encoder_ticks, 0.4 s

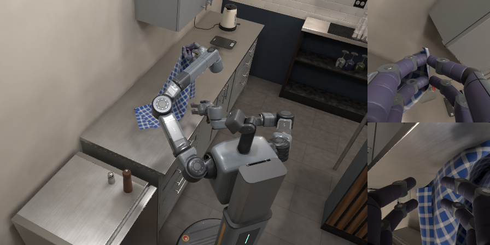R joints 72 46 -89 124 15 -77 -6, 702 -48 1027, 85 4 -53, -5 100 0, 42, tips 22 -31 176, 22 31 176, -22 31 176, -22 -30 176. L joints 114 17 -84 77 -147 83 29, 831 4 1394, 95 26 -17, 30 -61 73, 0, tips 21 5 174, 22 -9 178, -22 -8 177, -22 10 177. Torso joints 608. Camera -801 677 2449, 67 -28 -69, -33 -94 7
2872,2567,1037,3458,2223,1177,1984,42,22,-31,176,22,31,176,-22,31,176,-22,-30,176,3349,2245,1095,2926,378,2992,2376,0,21,5,174,22,-9,178,-22,-8,177,-22,10,177,608

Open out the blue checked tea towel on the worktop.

2872,2568,1037,3459,2223,1178,1984,42,22,-31,176,22,31,176,-22,31,176,-22,-30,176,3349,2247,1095,2929,377,2993,2377,0,22,-21,159,22,35,148,-22,37,148,-22,-35,148,608
